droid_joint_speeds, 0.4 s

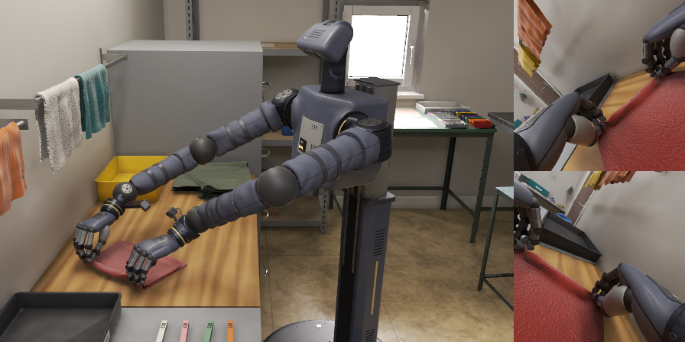R joints 63 16 -70 41 112 -21 -48, 773 -71 31, 32 33 -89, 72 52 45, 0, tips 18 45 122, 23 58 126, 5 54 125, -13 50 122, -27 52 109. L joints 82 17 -119 84 14 -69 120, 679 84 30, 45 4 -89, -86 -23 -45, 0, tips 15 -44 122, 22 -59 125, 4 -57 125, -13 -52 121, -28 -55 110. Torso joints 671. Base. Camera 883 1256 731, -40 -85 -33, -91 42 1

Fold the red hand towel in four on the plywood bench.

[0.00, -0.02, 0.05, -0.05, 0.03, -0.05, -0.08, 0.94, -0.009, -0.082, 0.035, 0.001, 0.044, 0.016, -0.001, 0.028, 0.009, 0.000, 0.021, 0.000, 0.000, 0.018, 0.000, 0.00, 0.00, 0.00, -0.01, 0.00, 0.01, -0.01, 1.00, -0.006, 0.044, 0.022, 0.002, -0.026, 0.012, -0.002, -0.011, 0.006, 0.000, -0.009, 0.000, 0.000, -0.006, 0.000, 0.000, 0.000, 0.000, 0.000]
